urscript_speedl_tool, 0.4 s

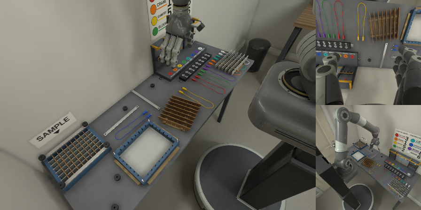R 67 447 682, 0 100 0, -63 0 -77, 151, tips 0 -88 177, 30 86 179, 0 86 179, -30 86 179. Base. Camera 1556, -6 77 64, 100 7 0

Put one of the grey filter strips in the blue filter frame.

speedl(in_tool([0.045, -0.116, 0.055, -0.05, 0.00, 0.40]), a=5)
rq_move(55)
set_thumb([0.000, 0.018, 0.001])
set_index([0.000, -0.032, 0.001])
set_middle([0.000, -0.032, 0.001])
set_ring([0.000, -0.032, 0.000])
set_base([0.000, 0.000, 0.000])
